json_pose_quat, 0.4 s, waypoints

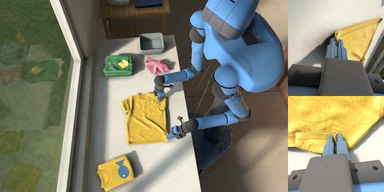R 344 -136 21, -1 3 -100, 21 -98 -4, 9. L 354 191 29, 66 -9 -74, 72 -19 67, 4. Base. Camera 585 935 1676, -6 -56 -83, -98 18 -5
{"right": {"position": [0.344, -0.136, 0.021], "rotation": [0.017, -0.994, -0.105, 0.005], "gripper": 0.009}, "left": {"position": [0.354, 0.191, 0.029], "rotation": [0.260, 0.730, 0.582, 0.248], "gripper": 0.004}, "base": [0.000, 0.000, 0.000]}

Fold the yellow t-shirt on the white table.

{"right": {"position": [0.343, -0.135, 0.022], "rotation": [0.017, -0.994, -0.105, 0.004], "gripper": 0.007}, "left": {"rotation": [0.259, 0.730, 0.582, 0.248], "gripper": 0.006}}
